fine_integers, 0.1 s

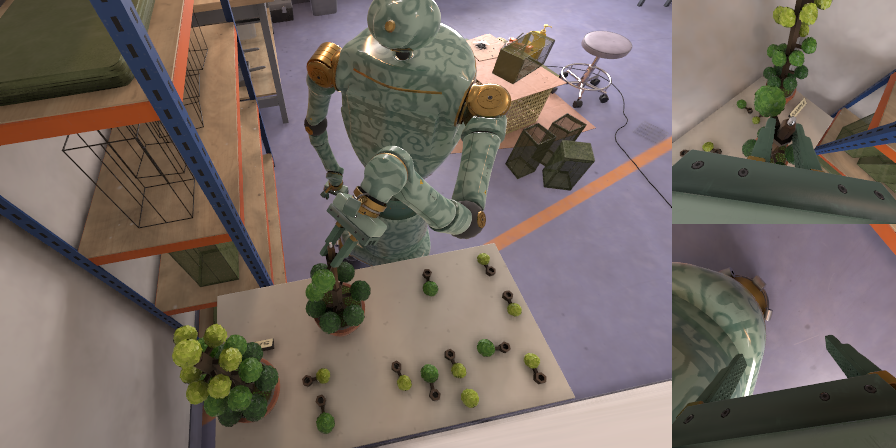R 27 -284 341, 0 1 -100, -1 -100 -1, 110. L 650 90 1101, 69 -25 -68, -34 -94 0, 24. Base. Camera 919 287 1715, -46 -31 -83, -49 87 -5
2708,-28414,34115,-31290,157,15,11000,64984,8962,110108,27205,-4771,11788,2423,0,0,0

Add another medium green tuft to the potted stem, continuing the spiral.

2714,-28420,34116,-31290,155,17,11000,65030,8955,105755,27210,-4775,11772,1632,0,1,-2
